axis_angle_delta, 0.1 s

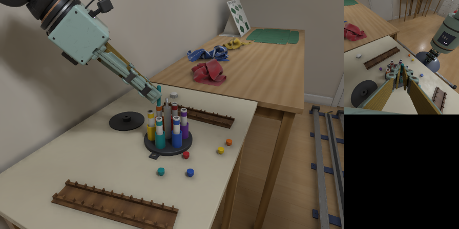R 783 -5 171, -50 -43 -75, -66 75 1, 9. Camera 497 432 407, 40 -77 -50, -89 -45 -2

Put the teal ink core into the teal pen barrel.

position: -0.6 1.7 -1.8; rotation: -0.75 0.60 -0.28 4.2; gripper: 0.0
